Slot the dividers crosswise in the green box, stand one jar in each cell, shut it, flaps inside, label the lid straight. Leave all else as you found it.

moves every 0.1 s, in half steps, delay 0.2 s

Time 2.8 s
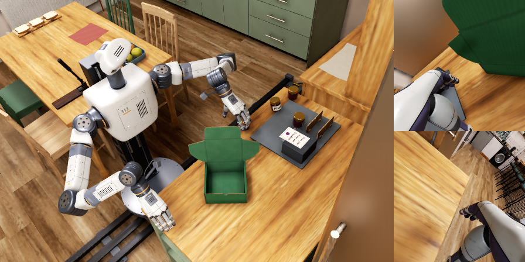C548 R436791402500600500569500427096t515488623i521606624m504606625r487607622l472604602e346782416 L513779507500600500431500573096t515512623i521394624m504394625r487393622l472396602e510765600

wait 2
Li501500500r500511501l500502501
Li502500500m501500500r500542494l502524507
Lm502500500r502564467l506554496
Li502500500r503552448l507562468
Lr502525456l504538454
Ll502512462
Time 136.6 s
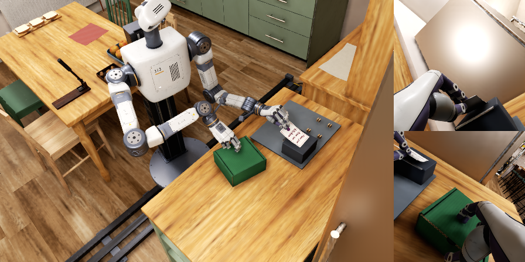C548 R508800492518598501565489424069t515504624i524590625m506588625r490541566l478539559e410757468 L571790506564543436469590530000t515460624i524450626m506448625r490460563l479461557e490822608

R501462497 L502484499r500500497l500500498
R501448484502490504500m500501500
R500450469500480509500 L497496499r500499497l500499498
R499466453499470512500e472460485 L478480491500504500500
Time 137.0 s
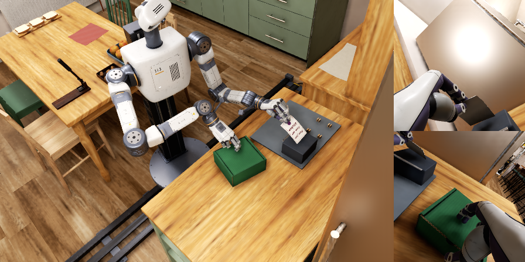C548 R508797492518598502565490424069t515504624i524590625m506588625r490541566l478539559e410756468 L571781506564543436469590530000t515460624i524450626m506448625r490460560l479461555e496821608

R499482445499466512500m500501500e471466487 L454462480500506500500e520494499
R500490442500466513500 L429466470500510500500r499499498l500499498e523494506
R499492445500466513500 L411490464500514500500e509498509
R499490445500464513500 L400506460500516500500e497502508
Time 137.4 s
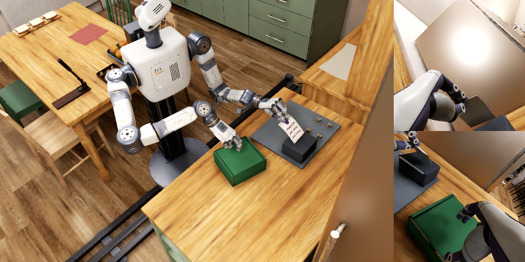C548 R508790484510599504578495437070t515504624i524590625m506589625r490541566l478539559e406749465 L567777505563543435470590530000t515460624i524450626m506448625r490459558l479460553e498821607

R498492445499464512500 L399508458500516500500i499505498r500498499l500499499e495502503
R499492445499466512500 L399508458500516500500e496500497
R499494445498466514500 L399508458500516500500e504498494
R499494445498464514500 L399508458500516500500e506498490
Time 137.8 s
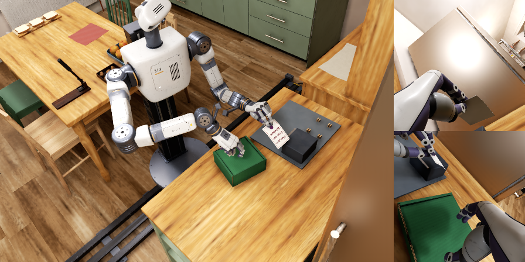C548 R507788473499600505591503458070t515504624i524590625m506589625r490541566l478539559e403745464 L548777497556543429473590533000t515460624i524450626m506448625r490458556l478459551e498821608

R499492445498464514500 L401508457500516500500e507498483
R499492445499466512500 L401508457500516500500e512496479
R499494449499466512500 L405508460500514500500e513496476
R498496465500476509500 L436506474500510500500e511496481
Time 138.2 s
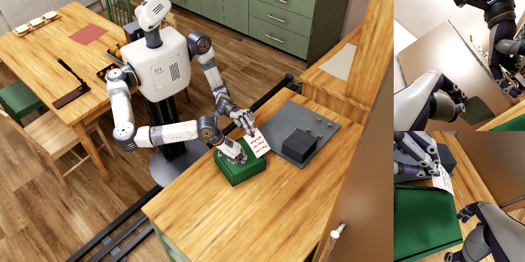C548 R506787461488599503597512481070t515504624i524590625m506589625r490541566l478539559e406743465 L527778488548542424477591536000t515460624i524450626m506448625r490457556l478458550e499821606

R500498487 L472504489
R499500498498498501500 L497500499
R501500502
hold
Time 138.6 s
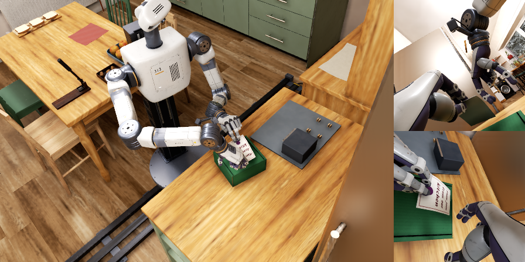C548 R506786454482598501598518497070t515504624i524590625m506589625r490541566l478539559e411742466 L513779482543542420479591537000t515460624i524450626m506448625r490457556l478458550e500820602

hold
L497514508495500509500
R505500506 L494526514491500518500e478506527
R528504535500502500500 L493532512492502515500e488504526
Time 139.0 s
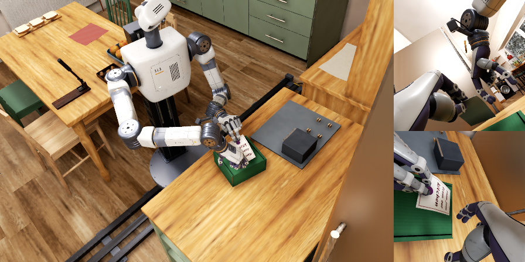C548 R506786454482598501598518497070t515504624i524590625m506589625r490541566l478539559e411742466 L513779482543542420480591537000t515460624i524450626m506448625r490457556l478458550e500820603

R550510565 L498530505e503500519
R534518577 L501530506e497502517
R496522569 L496530511501500502500e490502521
R470528557 L492532511508500503500e491502518
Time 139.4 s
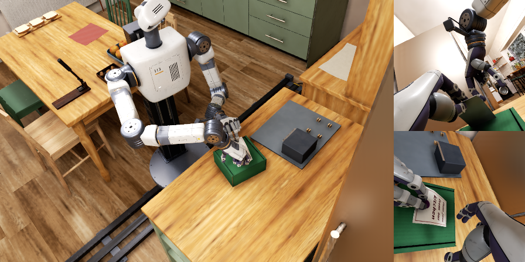C548 R511787460482598501598518497070t515504624i524590625m506589625r490541566l478539559e415742468 L512785484539542418472590533000t515460624i524450626m506448625r490457556l478458550e498821607

R468534547 L490532507514500506500e492500511
R481540534 L496528506521498512500e503498501
R492542520 L500522504522498514500
R499536507 L501512502515500508500
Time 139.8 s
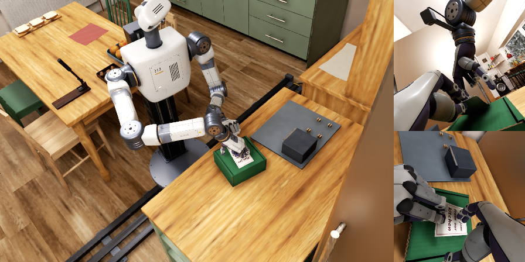C548 R508792473482598500598518496070t515504624i524590625m506589625r490541566l478539559e411744467 L511791486538547420470588537000t515460624i524450626m506448625r490457556l478458550e496821611

R496530502
R497524499 L498498501t502487496m499503499
Ri500503500 L498496501500500500500
hold
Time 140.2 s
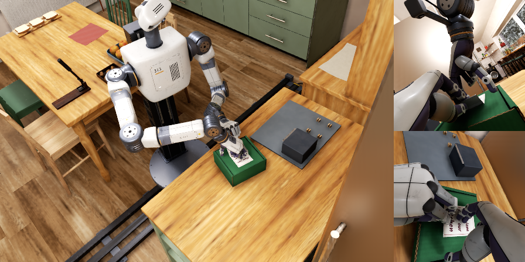C548 R508797475484599501599516497069t515504624i524587625m506589625r490541566l478539559e410747466 L511795487535558426465581546000t515461624i524450625m506448625r490457556l478458550e498821610

R495520498i500504500 Lm500504498
Ri500505500m500502501
Ri500506500 Lt501494498i499503499m500502499
Lt500501500i500501500m499500500
Ri500506501m500502502 Lt500502500i500498500m500498500
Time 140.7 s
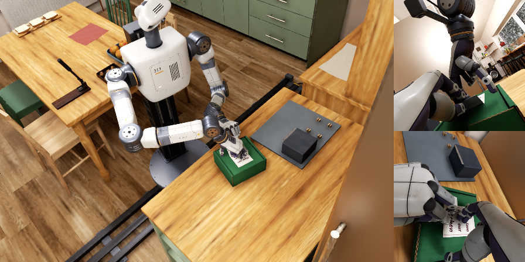C548 R508797475485599500599515497068t515504624i524587625m506588624r490541566l478539559e409748466 L511795487535558426465581547000t515460624i524450626m506448625r490457556l478458550e498821610

Ri500507501m500502502 Lt500504500i501495500m500495500
Rm500502502 Lt501509499i500487500m500489500r500501502l500501501
Ri501507499 Lt501511499i501484501m500489500r500504504l501502505
Ri501508499m501502501 Lt502509499i500487500r500501505l500502504
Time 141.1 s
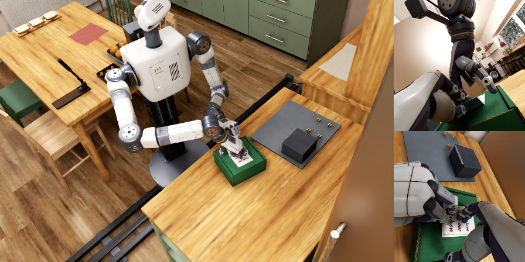C548 R508797475485599500599515497069t515504624i523587626m506589625r490541566l478539559e409748466 L511795487535558426465581547002t514465625i524451625m506446625r490457556l478458550e498821610

Lt502506499i500494499r500501503l501502506
Lt503502499r500499505
Ri500506499 Ll501500504
Rm500503501 L499500503t503499500l500500502
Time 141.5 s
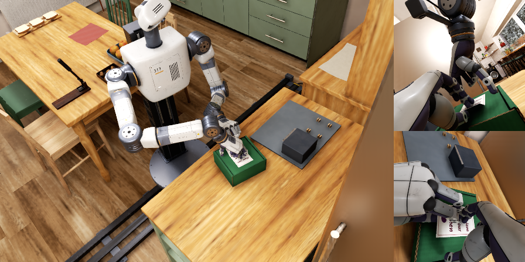C548 R508797475485599500599515497070t515504624i524589626m506589625r490541566l478539559e409748466 L511795487535557426465581546027t514477624i524435626m506435625r490459560l478460555e498821610

L496498506t503498500r500500502l500500502
Ri500505499 L493496512t503497500
L489494519t502496500
Rm500504501 L486488525r500501501
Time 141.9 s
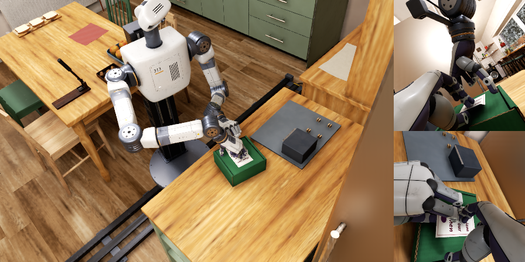C548 R508797475485599500599515497070t515504624i524590626m506589625r490541566l478539559e409748466 L511795487535557426465581546027t515477624i524435625m506435625r490459564l478461559e498821610

Ri500504499 L482484531t501496499
Rm499507501 L481480534t501496499
Rm499506502 L485484532t499498500
Ri500501500m499506502 L490490521
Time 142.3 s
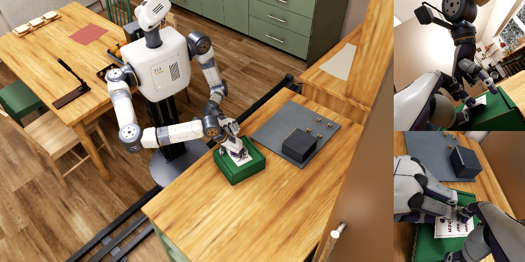C548 R508797476485599500599515497070t515504624i524592625m507588625r490541566l478539559e409748466 L508792493535557426465582546023t517473624i524435625m506435625r490460566l478461560e496821614

R499520494501502506500
Ri500500501m499507502
Ri499499501 Lt499500500
Rm499508502
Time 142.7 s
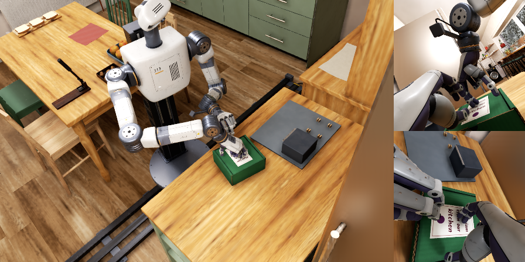C548 R508797476485599500599515497070t515504624i524592624m507587625r490541566l478539559e409748466 L506790497535557426465581546022t516472624i524435625m506435625r490460566l478461560e495821617

Ri499498501
Rm499509502 L503502496
Ri500497500 L504502494
Rm499510501
hold
Rm499511501 L504504496
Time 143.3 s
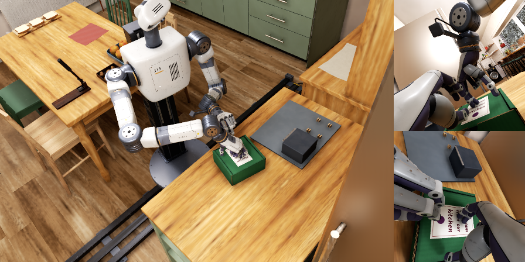C548 R508797476486599500599514497070t515504624i524591626m506587625r490541566l478539559e409748466 L506790496535557426465581546022t515472624i524435625m506435625r490460566l478461560e495821616

Ri500499500
Rm499511501
R497518495m499512501 L507500501
R493502499i500498500 L537492515e540490518
R489486510m499512501 L570482533
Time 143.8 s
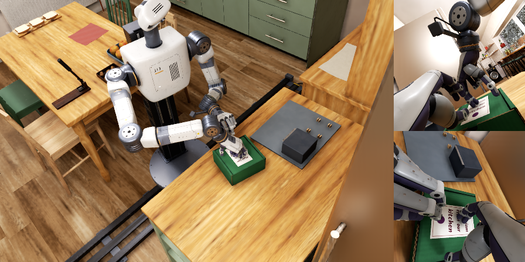C548 R508797476486599500599514497069t515504624i524590625m506588625r490541566l478539559e409748466 L506790496535557426465581546022t515472624i524435625m506435625r490460566l478461560e496821616

R478484537i500499500 L590474542
R469492564i500501500m500501500 L590470547
R467508561501498502500m501492499e484498495 L585470550e578450559
R478520537m501491499 L582472549
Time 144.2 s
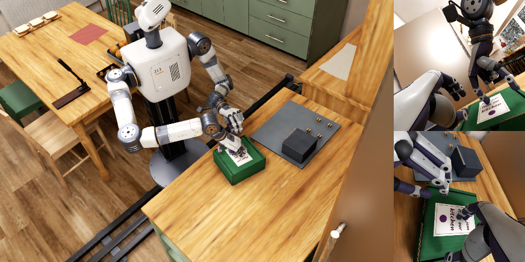C548 R505796479483599501599517496074t515504624i524588625m505599626r490541566l478539559e408747466 L518787501535558426465581547022t515472624i524435625m506435625r490460566l478461560e506817622

R493520512m501493499 L587474546
R503512496m500497500 L583476542
R511506477m500498501 L554484527
R520506459 L521492510
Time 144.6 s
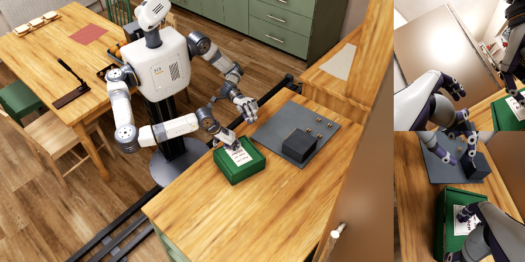C548 R501797488483599500599517497071t515504624i524589625m506591625r490541566l478539559e405747465 L535781511535558426465581547022t515472624i524435625m506435625r490460566l478461560e521806634

R527506442
R531506436
R532506438m499503501 L502502499
R529504446i500501500m499504501
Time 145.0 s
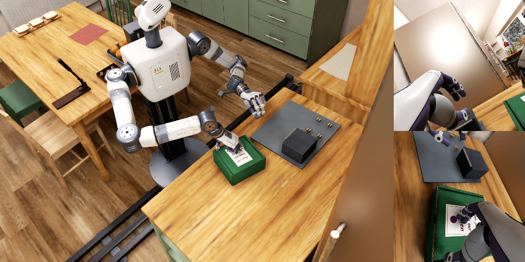C548 R504797481483599501599517497068t515504624i524589625m507587625r490541566l478539559e408747466 L541779515535557426465581546022t515472624i524435625m506435625r490460566l478461560e525802639

R520492459m499505501
R505476475m500505501
R471452483m500504500e474468488
R437434484m500500499
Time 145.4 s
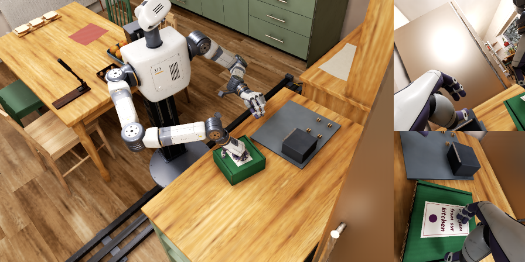C548 R510797471483599501598517497069t515504624i524589625m506588626r490541566l478539559e412748467 L542779515535557426465581546022t515472624i524435625m506435625r490460566l478461560e525802639

R414426484m500498499
R412428485
R414428484
R422432487 L502502499
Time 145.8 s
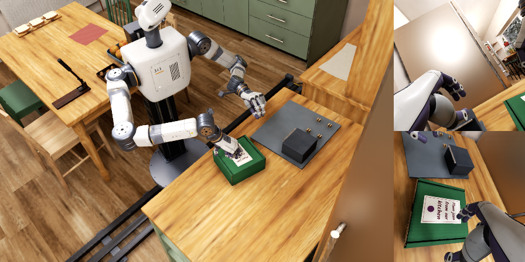C548 R500785468483599501598517497071t515504624i524590625m506590625r490541566l478539559e402741464 L541779515535557426465581546022t515472624i524435625m506435625r490460566l478461560e525801639

R449456492
R479482497
hold
hold
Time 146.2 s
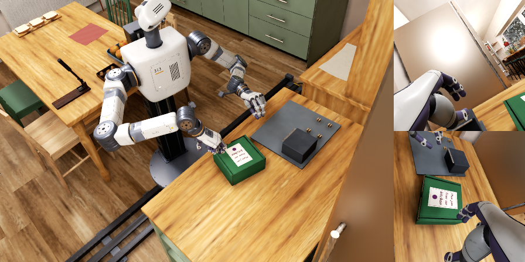C548 R484772465483599500599517497070t515504624i524590625m506589625r490541566l478539559e389737462 L541779515535557426465581546022t515472624i524435625m506435625r490460566l478461560e525802639

R503502501
hold
hold
L497500504
